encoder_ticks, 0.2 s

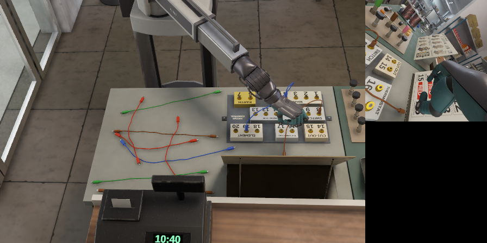R joints -41 83 193 26 -39 -52, 615 577 140, 25 12 -96, 24 95 19, 13, tips 18 25 104, 17 70 105, 6 36 87, -8 31 79, -18 32 70. Torso joints 696. Base. Camera 1724 432 1484, -63 -15 -76, -13 99 -9
1579,2997,193,2345,1601,1461,13,18,25,104,17,70,105,6,36,87,-8,31,79,-18,32,70,696,0,0,2048

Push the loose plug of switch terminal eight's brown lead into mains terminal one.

1593,2986,205,2326,1592,1370,12,18,25,104,17,70,105,6,36,87,-8,32,78,-18,32,71,696,0,0,2048
